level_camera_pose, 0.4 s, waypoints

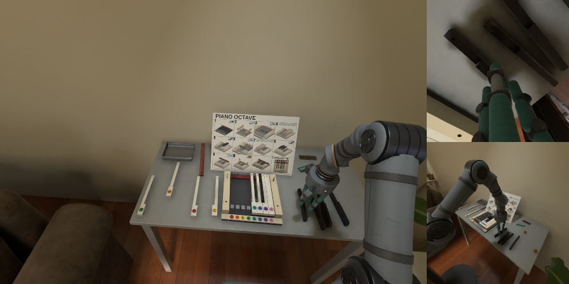R 401 751 445, -1 100 0, 99 1 -16, 31. Base. Camera 800, 0 67 75, 100 0 0
R600688361499600500599501484031 B500500500

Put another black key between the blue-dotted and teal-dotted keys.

R600690361
